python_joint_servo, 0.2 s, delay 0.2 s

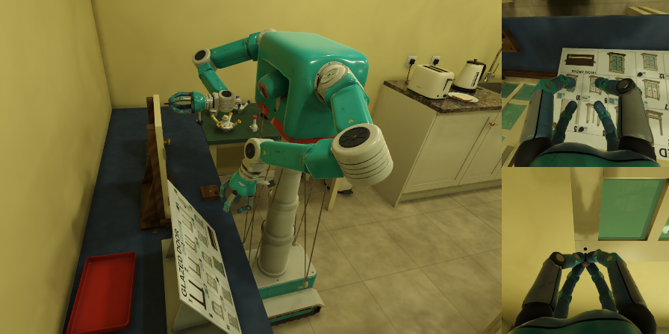R joints 59 44 -94 129 -34 -102 59, 464 -161 1140, 100 -1 0, 1 71 70, 9, tips 0 -11 123, 11 0 123, 0 11 123, -11 0 123. L joints 45 81 -77 136 47 -55 32, 332 298 989, 30 -15 -94, -64 70 -31, 42, tips 0 27 123, 27 0 123, 0 -28 123, -28 0 123. Torso joints 611. Base. Camera 522 967 1585, -28 -79 -55, -95 29 7
right.servo_j([1.023, 0.765, -1.643, 2.244, -0.589, -1.789, 1.021])
right.gripper.move(0.009)
right.move_thumb(0.000, -0.011, 0.123)
right.move_index(0.011, 0.000, 0.123)
right.move_middle(0.000, 0.011, 0.123)
right.move_ring(-0.011, 0.000, 0.123)
left.servo_j([0.792, 1.415, -1.343, 2.376, 0.814, -0.964, 0.553])
left.gripper.move(0.042)
left.move_thumb(0.000, 0.027, 0.123)
left.move_index(0.027, 0.000, 0.123)
left.move_middle(0.000, -0.028, 0.123)
left.move_ring(-0.028, 0.000, 0.123)
torso.move(0.611)
base.move(0.000, 0.000, 0.000)

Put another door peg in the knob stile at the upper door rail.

right.servo_j([1.030, 0.763, -1.621, 2.206, -0.565, -1.758, 1.028])
right.gripper.move(0.000)
right.move_thumb(0.000, -0.003, 0.118)
right.move_index(-0.001, 0.000, 0.116)
right.move_middle(0.000, -0.001, 0.116)
right.move_ring(0.002, 0.000, 0.116)
left.move_middle(0.000, -0.027, 0.123)
